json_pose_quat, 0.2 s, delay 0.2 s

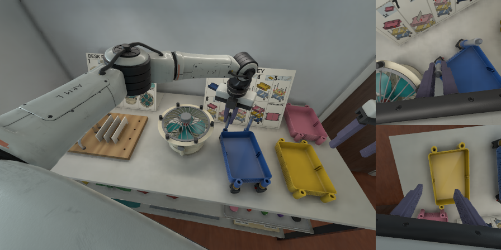R 588 -356 198, 0 0 -100, 0 100 0, 75. L 609 37 153, 17 -1 -99, -10 -100 0, 15. Base. Head 23 48. Camera 143 31 598, 62 26 -74, 39 -92 0
{"right": {"position": [0.588, -0.356, 0.198], "rotation": [0.002, 0.000, -1.000, -0.002], "gripper": 0.075}, "left": {"position": [0.609, 0.037, 0.153], "rotation": [0.003, 0.995, -0.048, 0.085], "gripper": 0.015}, "base": [0.000, 0.000, 0.000], "head": [0.401, 0.837]}

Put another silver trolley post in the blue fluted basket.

{"right": {"position": [0.588, -0.356, 0.199]}, "left": {"position": [0.609, 0.037, 0.136], "rotation": [0.001, 0.995, -0.048, 0.089], "gripper": 0.000}}
